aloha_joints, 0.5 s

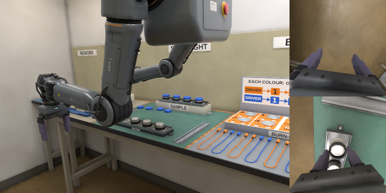R joints 33 10 4 51 -53 -82 -151, 576 -304 71, -1 0 -100, 26 -97 0, 57. L joints 13 -3 -2 91 -11 -104 13, 500 199 132, 0 0 -100, 0 100 0, 94. Torso joints 569. Base. Camera -315 687 450, 58 -79 -21, -81 -58 -6
[0.218, -0.054, -0.030, 1.588, -0.196, -1.813, 0.232, 1.00, 0.572, 0.179, 0.066, 0.896, -0.926, -1.433, -2.635, 0.60, 0.569, 0.000, 0.000, 0.000]

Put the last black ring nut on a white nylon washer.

[0.218, -0.054, -0.030, 1.588, -0.196, -1.813, 0.232, 1.00, 0.581, 0.201, -0.010, 0.829, -0.859, -1.345, -2.661, 0.54, 0.569, 0.000, 0.000, 0.000]
